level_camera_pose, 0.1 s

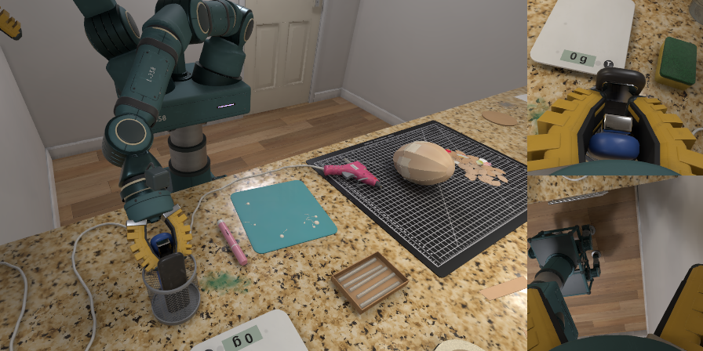R -457 160 527, 0 100 0, -86 0 -51, 87. L -125 397 305, 41 62 -67, -86 0 -52, 19. Camera 520, 3 61 79, 100 -5 0
R386540382500600500414500449087 L469599326541562433414500448019

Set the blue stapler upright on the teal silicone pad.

L469596326541562433414500448000
